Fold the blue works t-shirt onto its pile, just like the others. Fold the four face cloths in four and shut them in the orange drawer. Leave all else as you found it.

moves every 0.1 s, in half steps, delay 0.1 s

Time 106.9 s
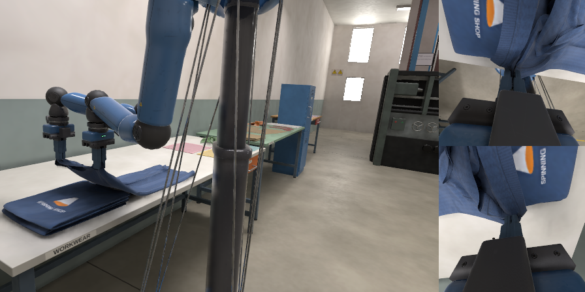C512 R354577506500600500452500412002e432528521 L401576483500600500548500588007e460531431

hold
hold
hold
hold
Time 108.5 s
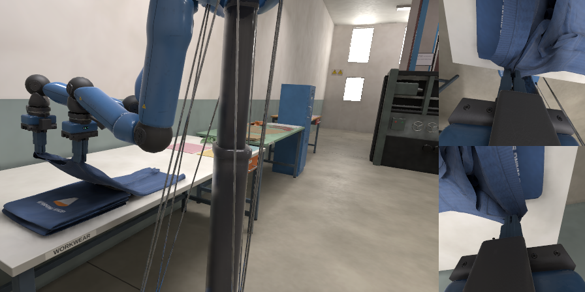C512 R344566489495600501453498412002e422523513 L391566467491599506548499588007e462532425

R474468449500500506500 L472468452505500509500
R474468449498500507500 L474468451505500509500
R474468451498498507500 L474470449503500510500
R474468451500498506500 L474470451503500510500
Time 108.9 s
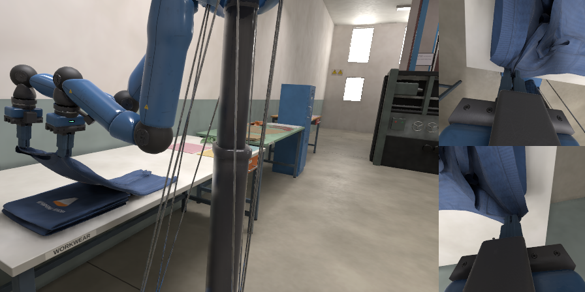C512 R338559478490600501453496412002e416519508 L385559456484598510548499588007e463532423

R474470451500500506500 L475470453505500509500
R474470451498500507500 L475470453503498510500
R475470453496500507500 L475470453503498512500
R475470453496500507500 L477470452503500512500
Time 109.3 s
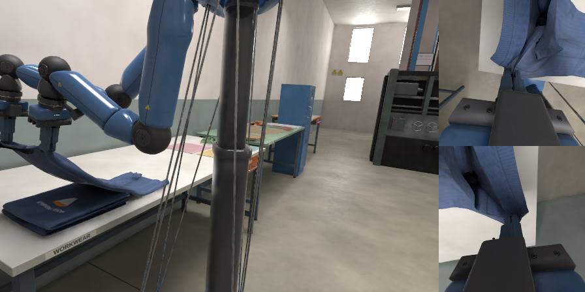C512 R332552468486599500453493412002e410514502 L379552445477597512548500588007e462532422

R475470453498498507500 L477472452501500512500
R477470452498498509500 L475472453501498512500
R477470452496500509500 L477472452503498512500
R478472456496500507500 L478474456503498512500
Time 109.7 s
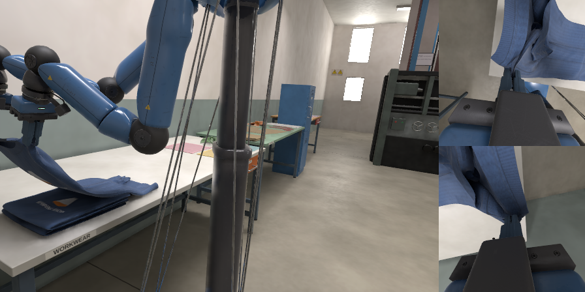C512 R327546457480598498455489411002e406508496 L374546435469594514547502588007e460532420

R481476460496498507500 L479474462501498510500
R483480467 L483478467500498508500
R485482475497500505500 L487484475502500508500
R491488484 L491490484502500506500
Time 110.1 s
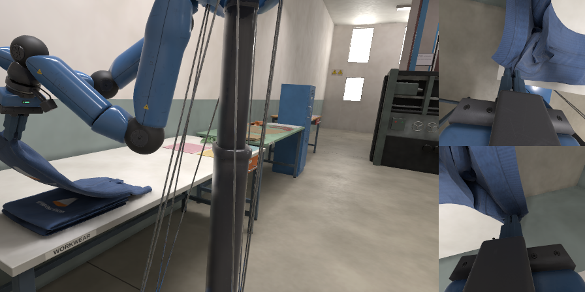C512 R322541448476597496456485412002e403503491 L369541426462591516546504589007e458532419

R497494490499498502500 L495494491
R499498496 L499496496
hold
R500498500
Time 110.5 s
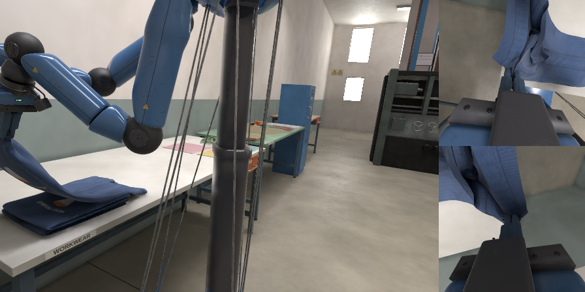C512 R321539446474596495457483411002e402502490 L368539424460590517546504589007e457532418

hold
hold
hold
L502498499
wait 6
B505506500
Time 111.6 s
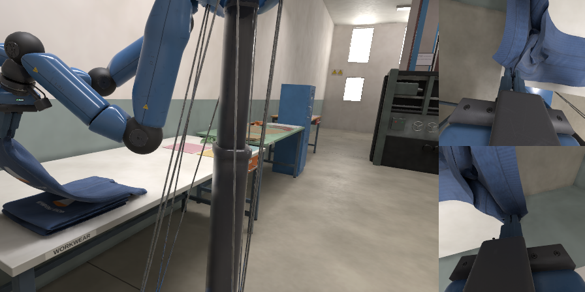C512 R321539446474596494457483411002e402502490 L368539424460590516546504589007e457532418

B512517500
L499502496 B518527500
B521530500
B519526501
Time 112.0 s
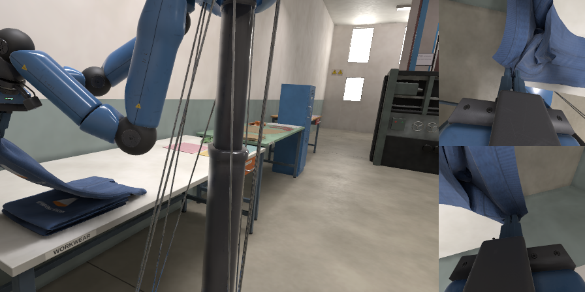C512 R317539438474596494457482412002e398502483 L364539417459590516546505589007e454532411

B512517501
hold
hold
hold
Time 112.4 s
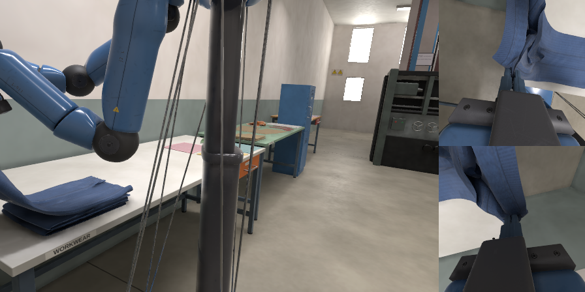C512 R311540428474597495457484411002e393502474 L358540406460590517546503589007e449532403

hold
hold
hold
hold
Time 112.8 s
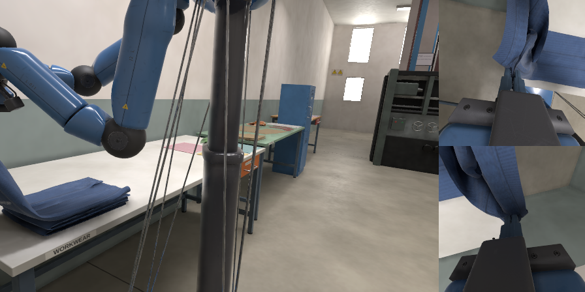C512 R313539432474596494457483412002e394502475 L360539410459590516546505589007e450532404

hold
hold
hold
B500500500
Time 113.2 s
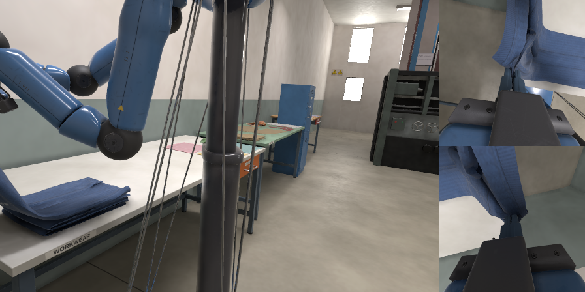C512 R312539430474596495457483411002e394502475 L360539408460590516546504589007e449532403

hold
hold
hold
hold
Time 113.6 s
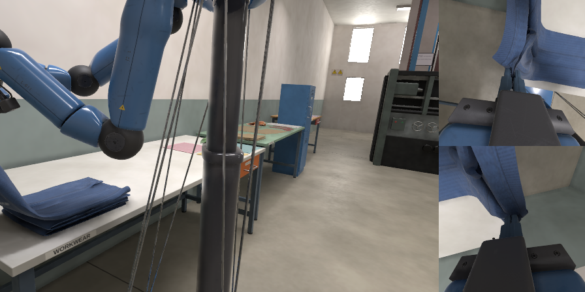C512 R312539430474596494457483411002e394502475 L360539408460590516546504589007e449532403

hold
hold
hold
hold
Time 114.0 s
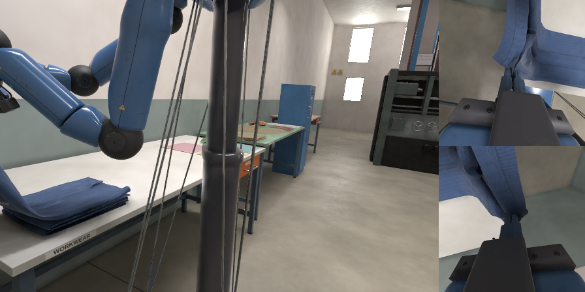C512 R313539430474596494457483411002e394502475 L360539409459590516546504589007e449532403

hold
hold
hold
hold
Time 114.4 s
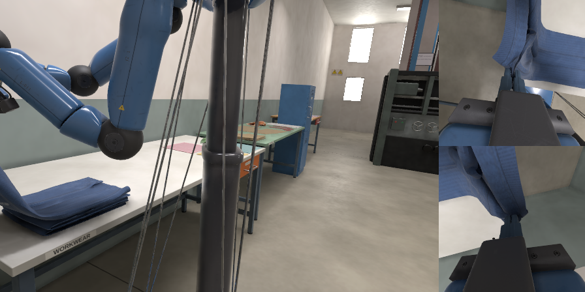C512 R312539430474596494457483411002e394502475 L360539408460590516546504589007e449532403

hold
B499498500
B495492500
B489484500
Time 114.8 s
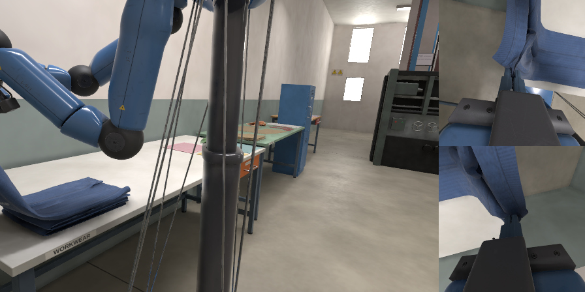C512 R313539431474596495457483411002e394502475 L360539409460590516546504589007e449532403

B483475500
B478468499
B474463499
B473460499
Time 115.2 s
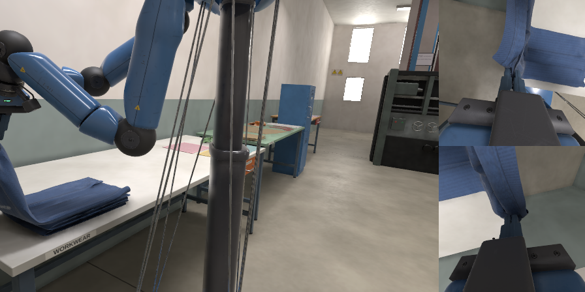C512 R319540443474596495457484411002e399502486 L366540421460590517546504589007e455532414

B473460500
B475463500
B478468500
B482474499
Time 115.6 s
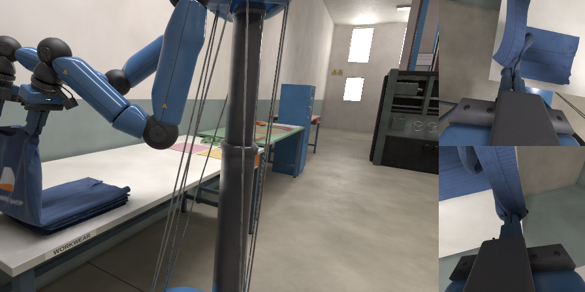C512 R329539463474596494457483412002e409502504 L376539441459590516546505589007e465532433

B487481499
B493491500
hold
hold
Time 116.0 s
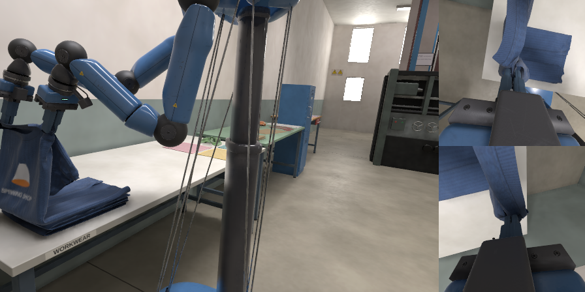C512 R333539470474596494457483412002e414502514 L380539449459590516546505589007e469532442

hold
hold
hold
hold
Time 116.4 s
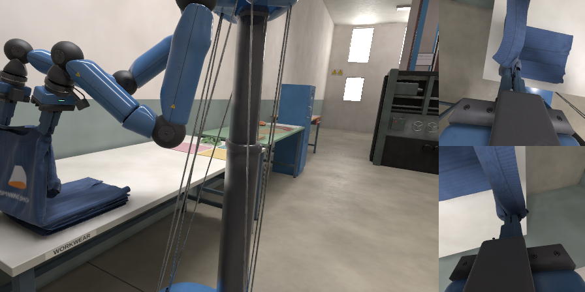C512 R332540468474596495457484411002e414502513 L379540446460590517546504589007e469532441

hold
hold
hold
hold
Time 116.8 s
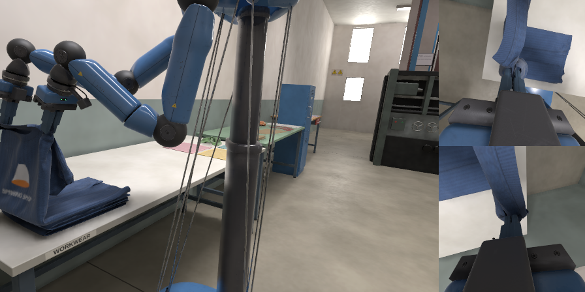C512 R333539470474596494457483412002e414502513 L380539448460590516546505589007e469532442

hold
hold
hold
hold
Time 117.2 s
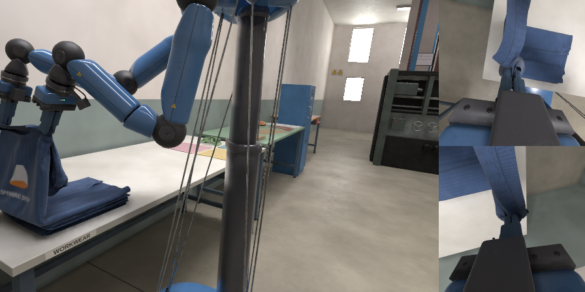C512 R333539469474596495457483412002e414502513 L380539447460590517546504589007e469532441

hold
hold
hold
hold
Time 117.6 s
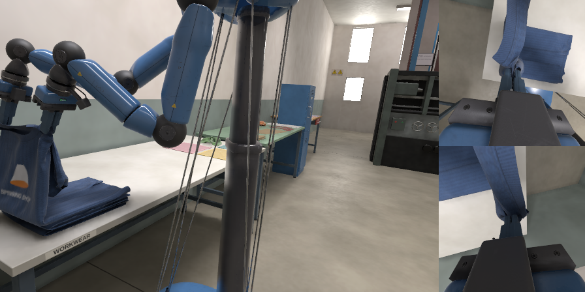C512 R333539469474596495457483412002e414502513 L380539447460590516546504589007e469532442

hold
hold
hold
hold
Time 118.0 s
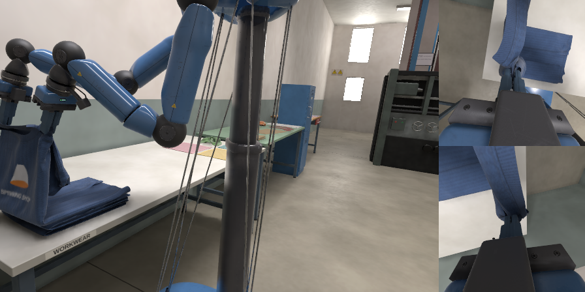C512 R333539469474596494457483412002e414502513 L380539447460590516546504589007e469532441

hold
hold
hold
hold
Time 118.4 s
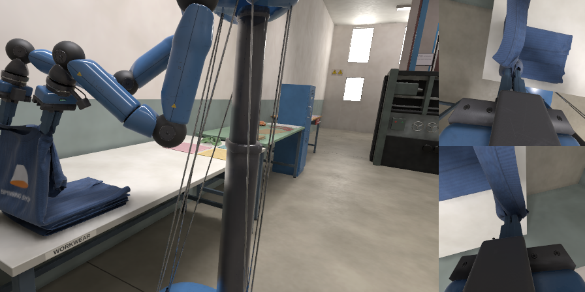C512 R333539469474596495457483412002e414502513 L380539447460590516546504589007e469532441

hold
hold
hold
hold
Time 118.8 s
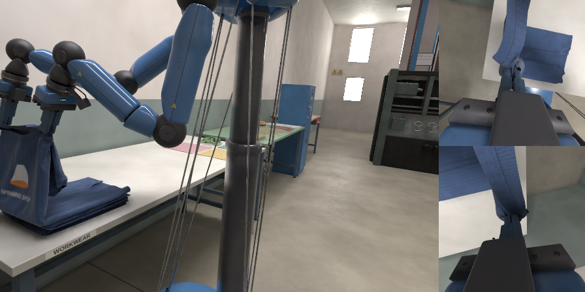C512 R333539469474596494457483412002e414502513 L380539447460590516546504589007e469532441

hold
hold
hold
R503504503 L502504501
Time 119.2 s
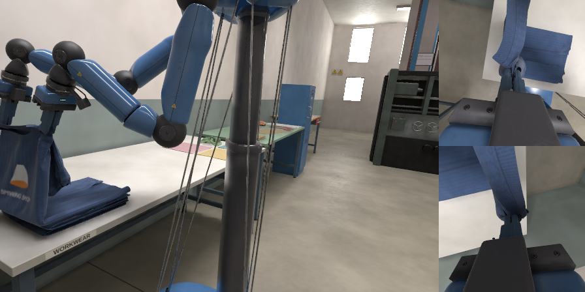C512 R333539469474596495457483412002e414502513 L380539447460590516546504589007e469532441

R506510507499500498500 L503510503499498498500
R511518511 L508520506497498497500
R515526517499500496500 L511528509495500495500
R518534522498500494500 L512534513494500493500
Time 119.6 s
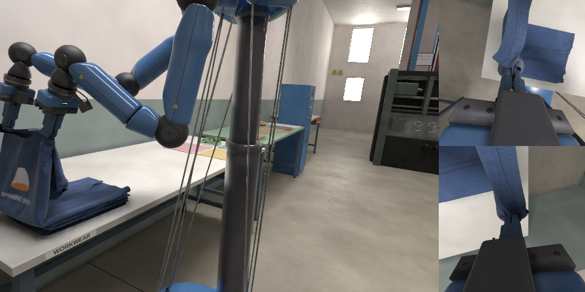C512 R334542471475597494456484412002e415503514 L381543448461591515545505589007e471532442

R519538524498500494500 L513538517496500493500
R520540526498500494500 L515542517496498493500
R520538528498502494500 L515540519494498493500
R519536530499502496500 L516538521493500491500
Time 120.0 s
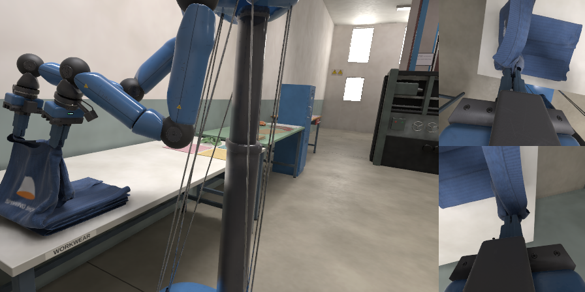C512 R339551476480598493455484412002e418508518 L384552452466593511545506589007e475532443

R517536531499500496500 L515534525494500493500
R517536533498500494500 L514534527494500493500
R518534535498500494500 L516534527494500493500
R518534535499500496500 L516534529496500493500
